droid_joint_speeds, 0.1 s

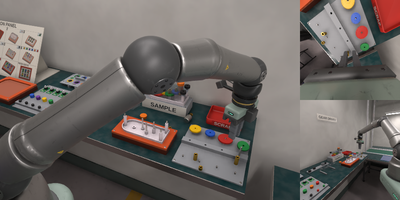R joints 96 50 36 72 -28 67 -90, 194 -615 100, 1 0 -100, 51 -86 0, 15. Torso joints 516. Base. Camera -342 -247 601, 83 -14 -54, -16 -99 0

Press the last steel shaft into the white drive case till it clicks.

[0.00, 0.26, -0.07, -0.28, -0.04, 0.00, -0.15, 0.87, 0.001, 0.000, 0.000, 0.00]
